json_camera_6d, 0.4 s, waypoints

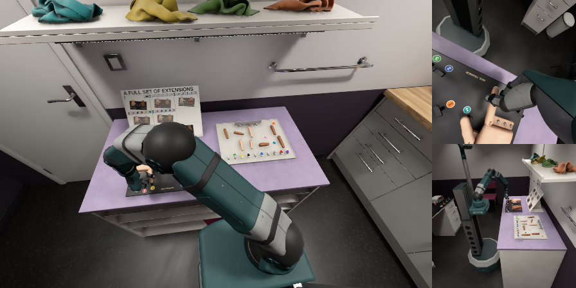R -322 160 764, 9 2 100, -14 99 -1, 0, tips 45 37 122, 21 49 122, 6 40 64. Base. Head -9 52. Camera 781, 0 -62 -78
{"arm": {"position": [-0.322, 0.160, 0.764], "rotation": [0.986, 0.141, -0.094, -0.142, 0.990, -0.011], "gripper": 0.000, "thumb": [0.045, 0.037, 0.122], "index": [0.021, 0.049, 0.122], "middle": [0.006, 0.040, 0.064]}, "base": [0.000, 0.000, 0.000], "head": [-0.150, 0.902]}

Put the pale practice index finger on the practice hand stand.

{"arm": {"position": [-0.334, 0.176, 0.776], "rotation": [0.988, 0.134, -0.079, -0.135, 0.991, -0.014], "gripper": 0.000, "thumb": [0.040, 0.040, 0.122], "index": [0.021, 0.047, 0.121], "middle": [0.006, 0.040, 0.064]}, "base": [0.000, 0.000, 0.000], "head": [-0.148, 0.901]}
